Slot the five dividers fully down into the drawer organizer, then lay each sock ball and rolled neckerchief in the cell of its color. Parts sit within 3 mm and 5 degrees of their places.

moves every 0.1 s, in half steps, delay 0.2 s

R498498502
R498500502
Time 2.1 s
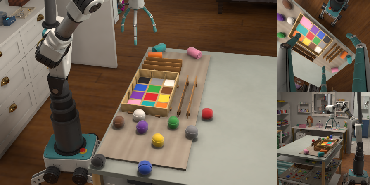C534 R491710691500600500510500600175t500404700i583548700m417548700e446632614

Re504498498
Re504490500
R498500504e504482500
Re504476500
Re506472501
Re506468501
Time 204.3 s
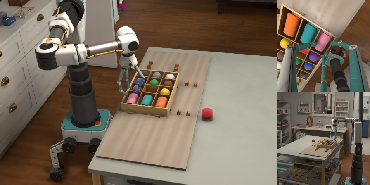C534 R480763645500600501403500525056t500465699i530517700m471517700e399690609

R500494502e500550500
Re502552500
Re504556498
R498496502e506558499
Re506558499
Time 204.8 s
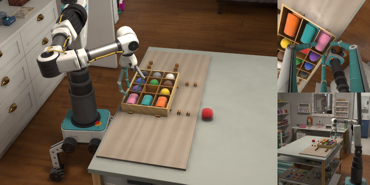C534 R480763645500600501403500525056t500465699i530517700m471517700e399700609

Re508558499
Re510556499
Re512556499
R498498502e514554499
Re514550499
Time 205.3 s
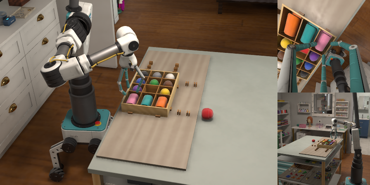C534 R480763645500600501403500525056t500465699i530517700m471517700e402712608

Re514546499
Re514540499
R498500504e512536499
Re510530499
hold
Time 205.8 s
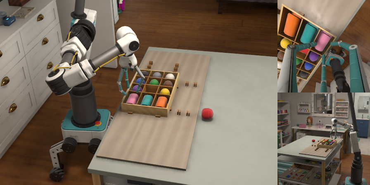C534 R480763645500600501403500525056t500465699i530517700m471517700e405722608

Re506520499
R500498502
R500500502
hold
hold
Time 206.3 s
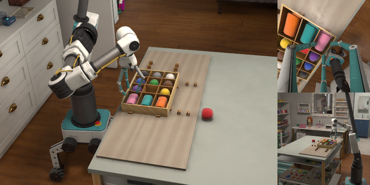C534 R480763645500600501403500525056t500465699i530517700m471517700e408727608

hold
hold
R518498498t500495501i504502500m495503500
R541498491t500490501i508505500m491505500
R578498481498498500500t500491500
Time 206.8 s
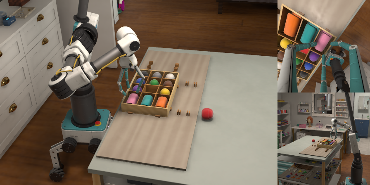C534 R480763645500600501403500525056t500465699i530517700m471517700e408727608

R605500473
R623498469
R629498467e588460508
R631498467e589458512
R629498465e591456518
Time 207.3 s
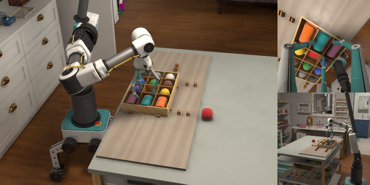C534 R496763640499600500403499524075t500455699i538522700m462522700e420721608

R631498465
R631498465
R631496467
R629498467
R631498467498498498500
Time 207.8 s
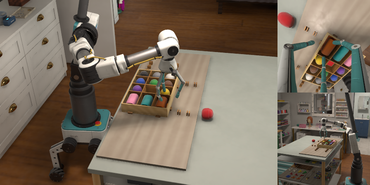C534 R525763632499600500403499524076t500455699i538522700m462522700e441712612

R631498465
R627498467
R623502469
R613512472
R596526476
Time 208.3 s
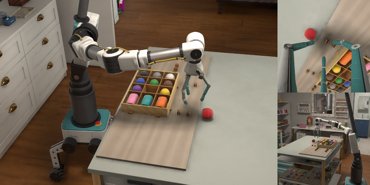C534 R554764624498600501403498523076t500455699i538522700m462522700e466707624

R562538483
R529544492
R506532499
hold
hold
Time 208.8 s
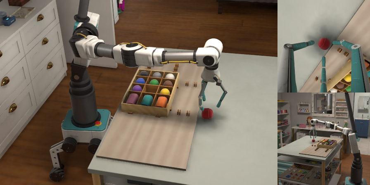C534 R572771619499600500403499523076t500455699i538522700m462522700e486710640

hold
hold
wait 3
R494496503
hold
hold
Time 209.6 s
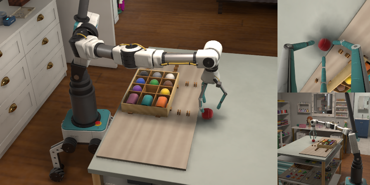C534 R573772619500600500403500523076t500455699i538522700m462522700e485711639

hold
hold
R496508504
R496520504500502498500
R496534504
R496540504
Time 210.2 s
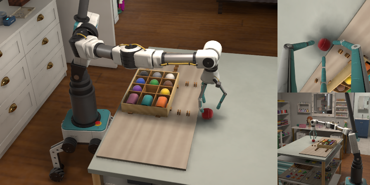C534 R572773619500600500403500523076t500455699i538522700m462522700e485711639

R496540502
R496534502
R496520504
hold
R498500504
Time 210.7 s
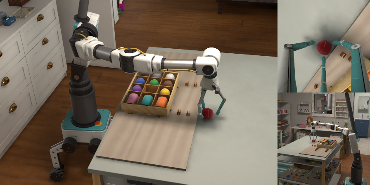C534 R572781619500600500403500524076t500455699i538522700m462522700e483715637

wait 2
Rt500503500i497498500m502499500
Rt500505500i496497500m504498500
Ri496497500
Rt500505500i495497500m504497500
Rt500505500i495497500m504497500
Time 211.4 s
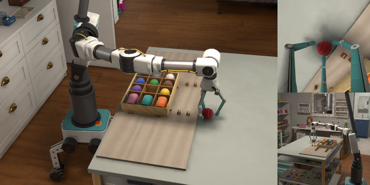C534 R572782619500600500403500524069t500459699i535520700m464521700e483715636

Rt500505500i495497500m504497500
Rt500505500i495497499m505498500
Rt500505500i499500499m501500500
Rt500505500
Rt500501499i497499499m503499499
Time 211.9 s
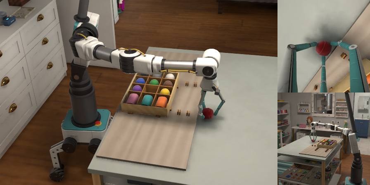C534 R572782619500600500403500524057t500466699i530517700m468518700e483715636

Rt500504499i490494498m510494498
Rt500505499i488493498m512493498
Ri489494498m510495498
R496494502t500506499i490496498
R496492502
R496488504i491496498
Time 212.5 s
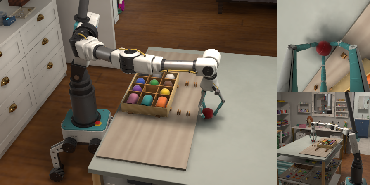C534 R572782619500600500403500524054t500468699i529516699m470517699e483715636

R496482504
R498468504
R498450504
R498420504
R492394499498504498500i492495499
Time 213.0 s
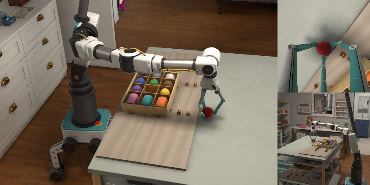C534 R572780619500600500403500524053t500468699i528516699m470517699e483714636

R475392482495516490500
R455406464492530477500e417462435
R431438440485548467500e364476398
R418464429480558458500e339498390
R412486424474566454500
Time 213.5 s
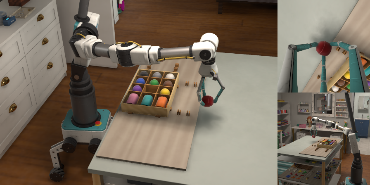C534 R571763617504600498404504529053t500468699i528516699m471517699e478706634

R410498422468570453500
R411502420462572455500
R411502420455574460500
R415502418451574466500
R419504419446574471500
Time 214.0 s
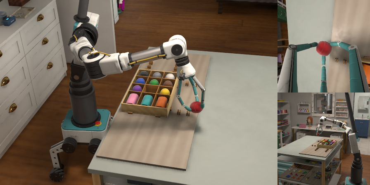C534 R553757597529590467438544565052t500468699i528516699m471517699e444708614

R421506415444574479500i493494498m507495499
R423508415441574485500
R431518418443570491500e549498512
R438532426448564496500
R453546442458550498500
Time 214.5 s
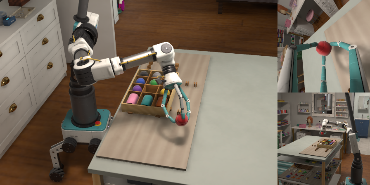C534 R535757575515562423486578561052t500468699i528515699m471517699e436713611

R467562463472534502500
R482572480
R491578493
R496572500498502500500
R498562504
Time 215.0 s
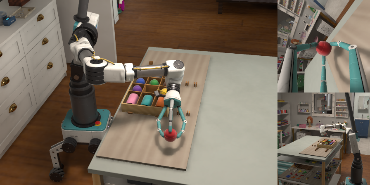C534 R524766562487538408504593538052t500468699i528515699m471517699e447715614

R498542504
R498522504t500506499m507494498
hold
hold
hold
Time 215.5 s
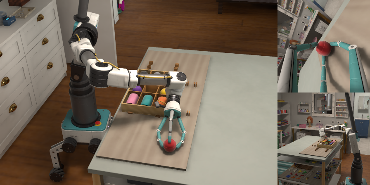C534 R523778562486537408505593537052t500468699i528515699m471517699e450719614

hold
hold
hold
R500494500
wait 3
Rm506495499
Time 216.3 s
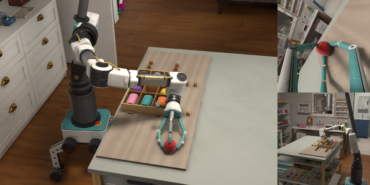C534 R524779562486537408505593537052t500468699i528515699m471516699e450719614

Rt500503499i497498499m503498499
Rt500499500i501500500m500501500
Rm499500500
Rt500498500i501501500m499500500
Rt500498500i502501500m498501500
Rt500497500i503502500m497502500
Rt500492500i506504500m494504500
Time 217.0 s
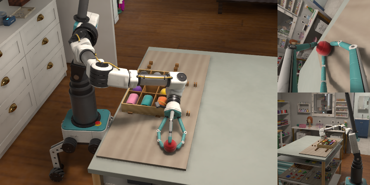C534 R524779562486537408505593537056t500466699i530516699m469517699e450719614

Rm495503500
Ri504503500m497502500
hold
R499492512
R502486526e510490505
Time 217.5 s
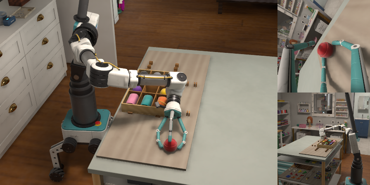C534 R524779562486537408505593537071t500458699i536520699m463521699e450719614

R504476543504500498500
R505464553510498499500
R501446538535496495500
R495428508563494493500
R490422475589492490500
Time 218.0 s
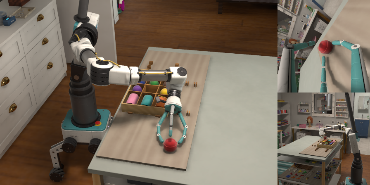C534 R525776567487539409505592539071t500458699i537521699m463521699e451717615

R490432455603488491500
R492454449601488491500
R494478453589488492500
R496496457577490493500
R495506463567490494500
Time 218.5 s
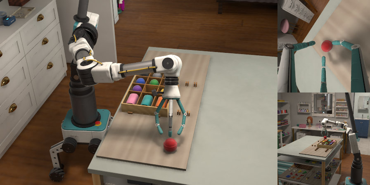C534 R524766566494585448505553585071t500458699i537521699m463521699e439714611

R495508469554492497500
R494508475542494498500
R495504488526498498500
hold
hold
